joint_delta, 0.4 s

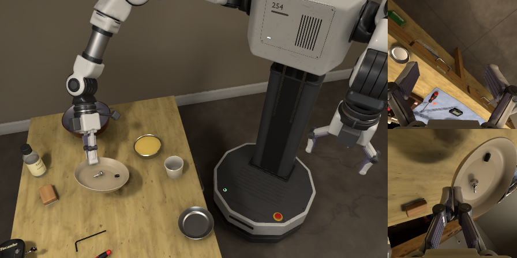R joints 112 23 72 60 -33 -59, 734 -352 105, 51 43 -75, 9 84 54, 2. L joints 149 0 95 0 -54 0, 564 247 317, 0 0 -100, 0 100 0, 96. Torso joints 777. Camera 1070 217 850, -58 -37 -73, -53 85 -1

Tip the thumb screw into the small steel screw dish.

R508504518513507481498
